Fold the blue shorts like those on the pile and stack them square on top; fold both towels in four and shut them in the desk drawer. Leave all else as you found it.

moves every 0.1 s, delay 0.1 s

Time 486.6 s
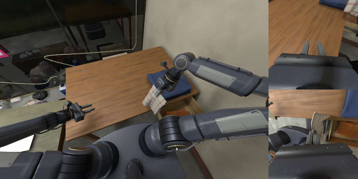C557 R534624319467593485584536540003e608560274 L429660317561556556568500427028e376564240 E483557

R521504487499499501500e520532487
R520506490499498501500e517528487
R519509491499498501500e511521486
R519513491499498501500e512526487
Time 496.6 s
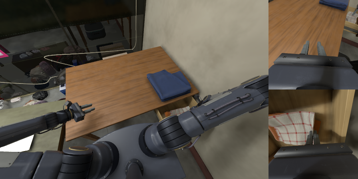C557 R620706320490599497596510526003e612574297 L429660317560556556568500427028e376564240 E483557

hold
R500501500
R501503500500500499500
R501504500
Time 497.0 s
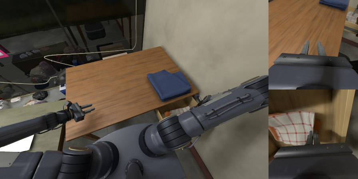C557 R621706320490599497596510526003e612575297 L429660317560556556568500427028e376564240 E483557

R501503500501500498510
R501502499501500498505
R500500499500500499515
hold
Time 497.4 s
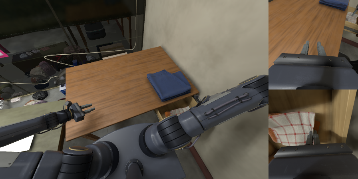C557 R621707320492600498596508526003e612575298 L429660317560556556568500427028e376564240 E483557

R500499499500500499518
hold
R501499500501500499500
R503499501501500499500
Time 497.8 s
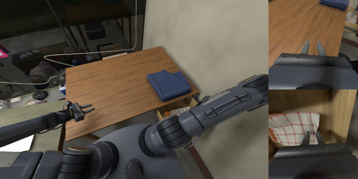C557 R621707320493600498596507526024e612575298 L429660317560556556568500427028e376564240 E483557

R504499501501500498500
R507498501501500497500
R508496501501500497500
R508496501
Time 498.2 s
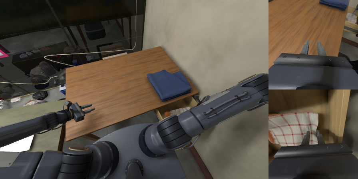C557 R623707321496600499596504526024e612575299 L429660317560556556568500427028e376564240 E483557

R506495501500500498500
R504493500
R501489499501501500500
R501486499
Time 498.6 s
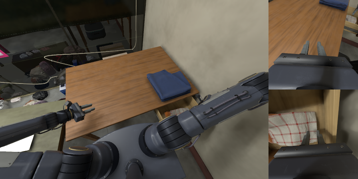C557 R626704322499600500597502526024e611573299 L429660317560556556568500427028e376564240 E483557

R501483499501502500503
R501482499501502500500
R500482498501502500500
R498482496501503501500
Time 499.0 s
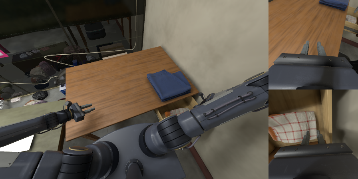C557 R626697321498600501597502523027e609568295 L429660317560556556568500427028e376564240 E483557

R496481495501504502500
R493480491501505502500
R490479488501506503503
R488479487501506504500
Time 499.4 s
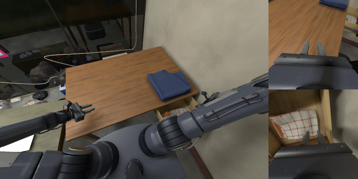C557 R624689318496600503599503517030e606561291 L429660317560556556568500427028e376564240 E483557

R487480486501507504500
R485480485501507504500
R485481485501507504500
R487484486501506504500
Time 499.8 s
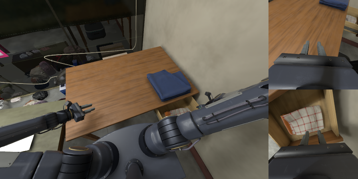C557 R618680313491599505599509507030e601553284 L429660317560556556568500427028e376564240 E483557

R489487488501505504500
R492490491501504503500
R495493494
R497497497500501501500
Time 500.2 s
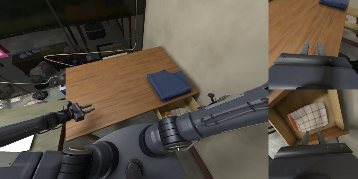C557 R614675308487599507599513500030e596548280 L429660317560556556568500427028e376564240 E483557

hold
hold
hold
R500500497500501500500
R501500495500503501503
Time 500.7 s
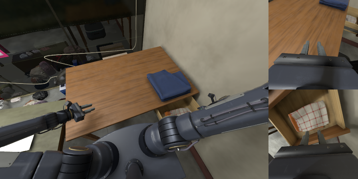C557 R613675308486599507599514499030e595547279 L429660317560556556568500427028e376564240 E483557

R501499491500506503500
R501499487499508504500
R500500482499511505500
R500501480500513506500
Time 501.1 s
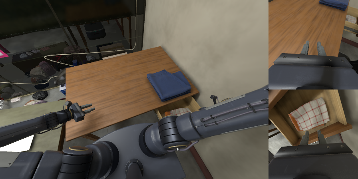C557 R614675304483598507598518492033e596547278 L429660317560556556568500427028e376564240 E483557

R501500479500514508500
R501500477500515508500
R501501476501515508500e504504495
R501501476501516508500e505505499
